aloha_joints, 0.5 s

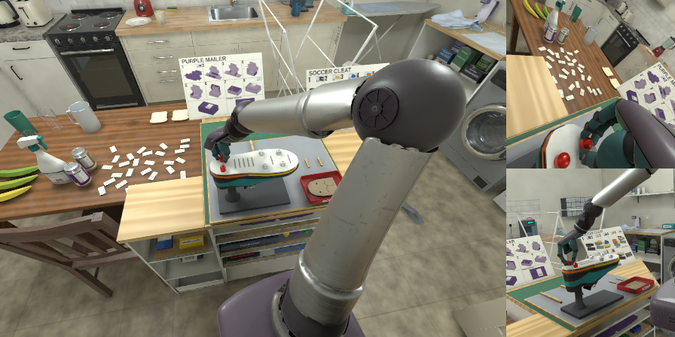R joints 41 23 50 109 -6 22 -21, 536 64 229, -1 0 -100, 89 45 -1, 10, tips 14 33 124, 24 58 126, 6 57 125, -10 42 56, -22 42 51. Torso joints 767. Base. Camera 15 129 769, 62 -20 -76, -31 -95 0
[0.718, 0.396, 0.866, 1.902, -0.096, 0.389, -0.372, 0.10, 0.014, 0.033, 0.124, 0.024, 0.058, 0.126, 0.006, 0.057, 0.125, -0.010, 0.042, 0.056, -0.022, 0.042, 0.051, 0.767, 0.000, 0.000, 0.000]

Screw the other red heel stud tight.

[-0.092, 0.240, 0.102, 1.955, -0.614, 0.395, 0.840, 0.00, 0.018, 0.045, 0.121, 0.023, 0.052, 0.124, 0.006, 0.055, 0.124, -0.011, 0.042, 0.057, -0.021, 0.041, 0.051, 0.767, 0.000, 0.000, 0.000]
